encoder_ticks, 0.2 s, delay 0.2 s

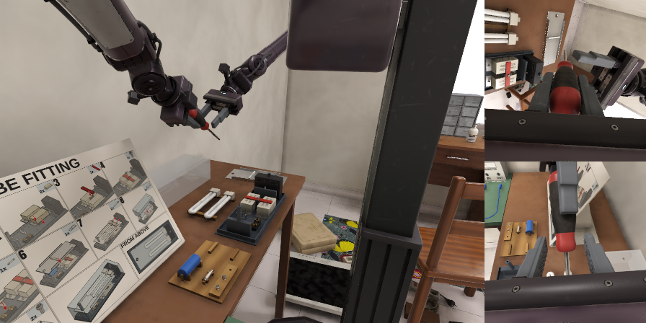R joints 81 63 -122 119 -5 16 -132, 389 -36 287, 10 88 -47, 99 -6 10, 46. L joints 75 58 -102 118 -26 13 -25, 392 14 303, 0 -82 -58, 18 -57 80, 29. Torso joints 918. Base. Camera -16 635 454, 37 -86 -35, -91 -40 2
2973,2760,665,3400,1990,2225,546,46,2898,2713,886,3392,1753,2201,1766,29,918,0,0,2048

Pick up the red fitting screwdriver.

3033,2895,663,3448,1892,2280,534,46,2905,2695,887,3412,1729,2151,1802,20,918,0,0,2048
